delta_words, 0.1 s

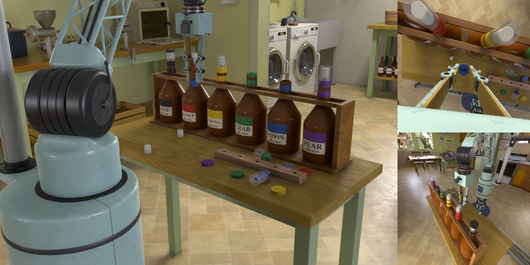R -25 315 1668, -1 100 1, 79 2 -61, 31. Camera 586, -1 32 95, 100 3 0

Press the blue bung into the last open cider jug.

R right 48 up 20 near 25 tipnear 1 cw 1 tipright 1 close 31
